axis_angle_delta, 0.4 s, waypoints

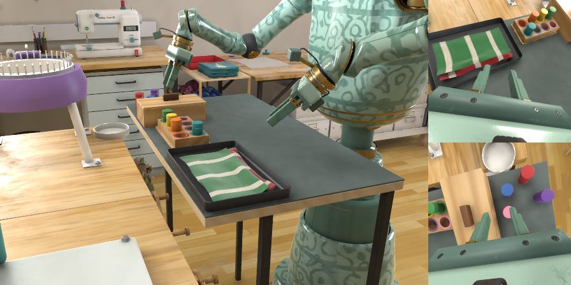R 526 -322 104, 38 1 -93, 1 -100 -1, 41. L 407 192 123, 58 -40 -71, -57 -82 -1, 39. Base. Camera 884 1049 427, -33 -87 -35, -94 35 1

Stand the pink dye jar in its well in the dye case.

right position: -0.2 -1.8 -2.3; rotation: -0.97 -0.22 -0.10 0.1
left position: 0.0 0.0 0.0
base: 0.0 0.0 0.0
